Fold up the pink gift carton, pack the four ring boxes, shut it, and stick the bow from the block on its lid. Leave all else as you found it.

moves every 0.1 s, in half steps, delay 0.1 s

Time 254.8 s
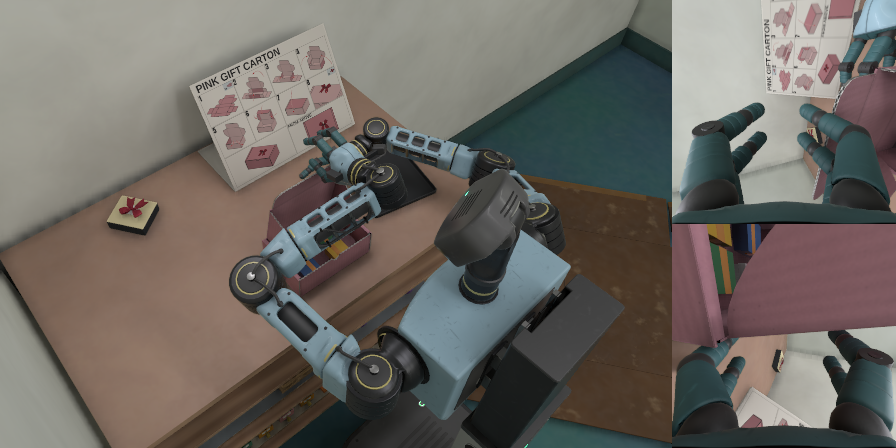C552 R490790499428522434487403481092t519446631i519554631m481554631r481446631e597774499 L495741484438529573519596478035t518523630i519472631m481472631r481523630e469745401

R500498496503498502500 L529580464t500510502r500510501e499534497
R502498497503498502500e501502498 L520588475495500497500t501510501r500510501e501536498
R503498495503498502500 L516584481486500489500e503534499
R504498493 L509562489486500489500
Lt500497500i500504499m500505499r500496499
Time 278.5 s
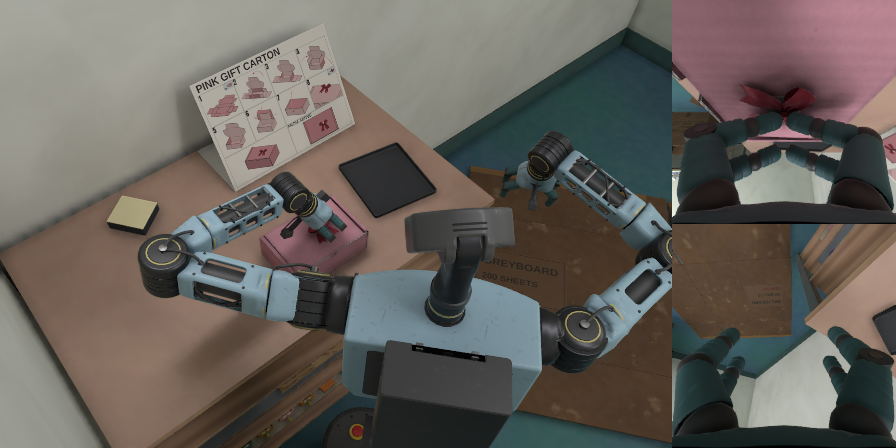C552 R619781492509594533403500526091t518446631i519554631m481554631r481446631e664744417 L501798479539587531439500579005t519511608i519490609m481489608r481511608e425741409

Lt500519500i500488500
L499498497t500509500i500495500
Lt500501500
L499496497t500500501
L501486498
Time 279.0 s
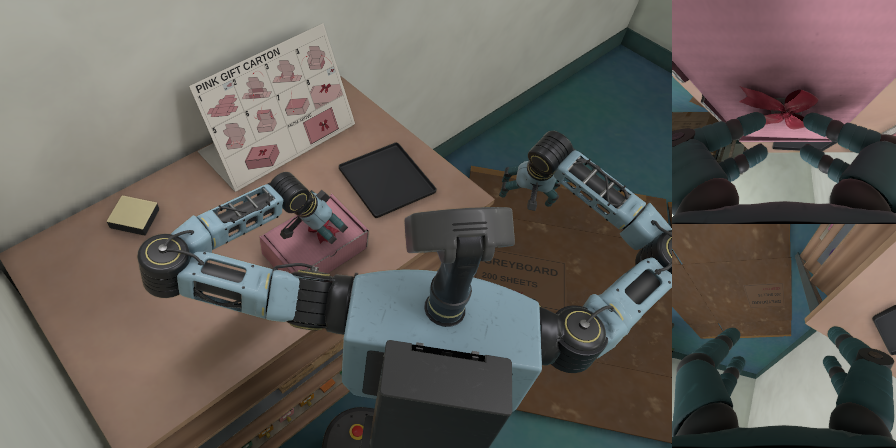C552 R619781492509594533403500526091t518446631i519554631m481554631r481446631e664744417 L501798479539587531439500579032t519524609i519476609m481476609r481524609e425741409

L501470498501500498500
L501446498505500491500
L499424497509500485500
L500404496516500477500
L499394497518502474500
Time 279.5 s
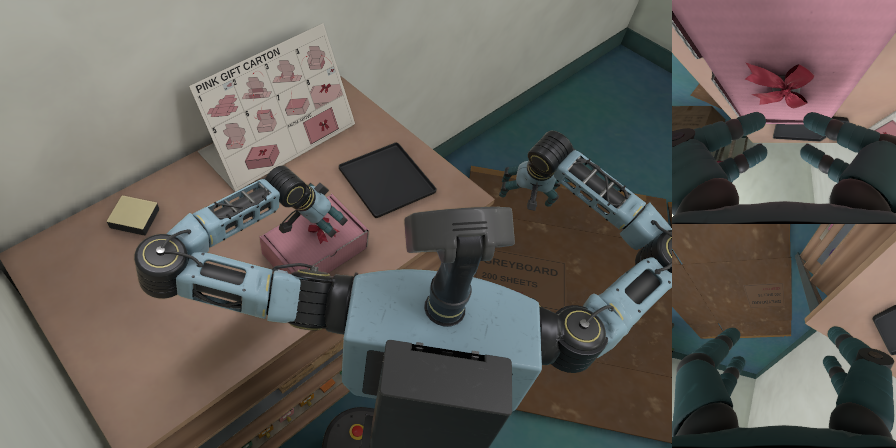C552 R619781492509594533403500526091t518446631i519554631m481554631r481446631e664744417 L501789479543584533439501579032t519525609i519476609m481476609r481525609e425737406

L499416497515502479500
hold
hold
hold
L501496498501500498500
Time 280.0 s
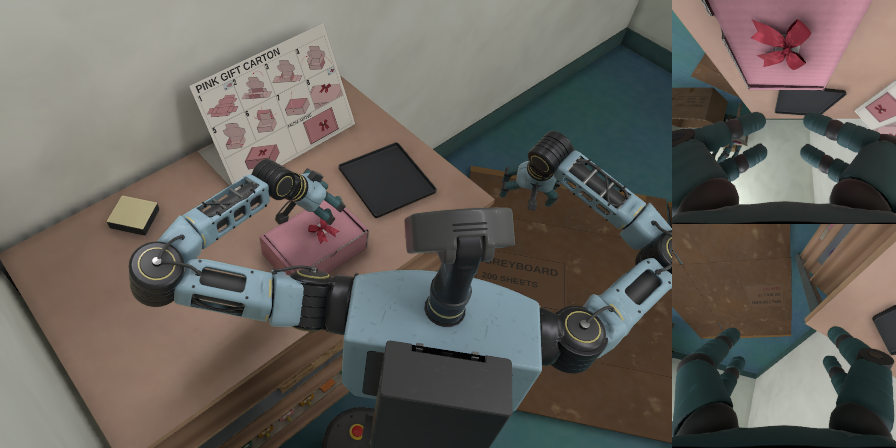C552 R619781492509594533403500526091t518446631i519554631m481554631r481446631e664744417 L501776479552576539440501580032t519525609i519476609m481476609r481525609e426730397

hold
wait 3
L499500497
L499502497
hold
L499500497
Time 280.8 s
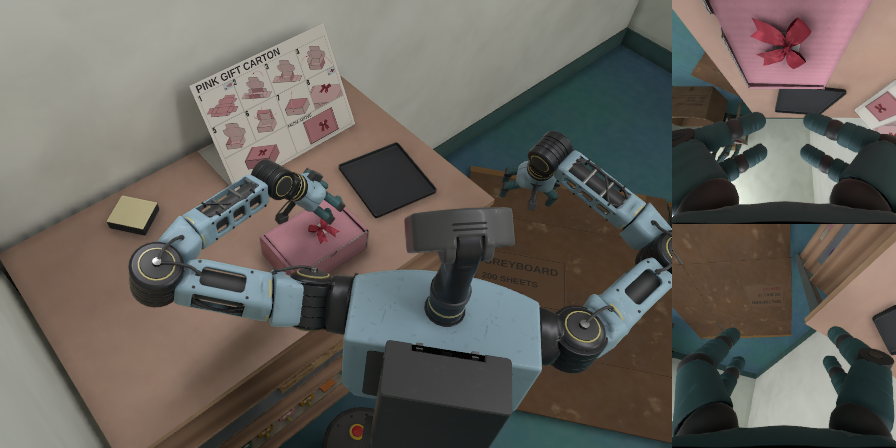C552 R619781492509594533403500526091t518446631i519554631m481554631r481446631e664744418 L501776479553575539440501580032t519525609i519476609m481476609r481525609e426730397

hold
hold
hold
hold
hold
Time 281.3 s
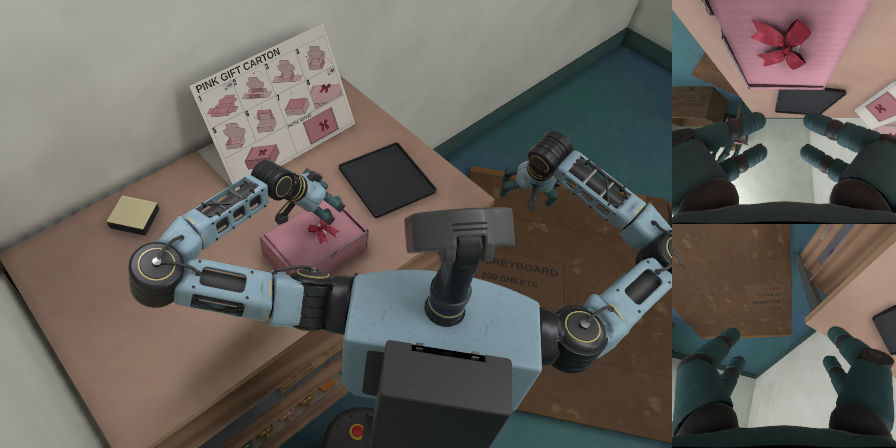C552 R619781492509594533403500526091t518446631i519554631m481554631r481446631e664744418 L501776479553575539440501580032t519525609i519476609m481476609r481525609e426730397

hold
hold
hold
hold
hold
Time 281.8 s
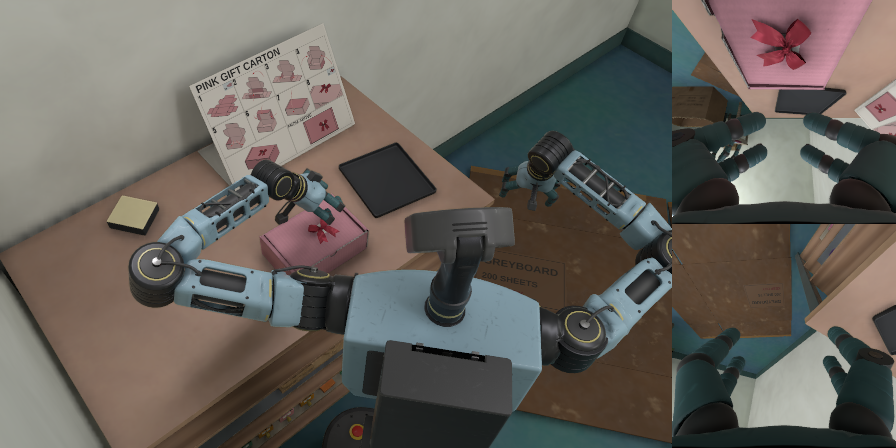C552 R619781492509594533403500526091t518446631i519554631m481554631r481446631e664744418 L501776479553575539440501580032t519525609i519476609m481476609r481525609e426730397

done
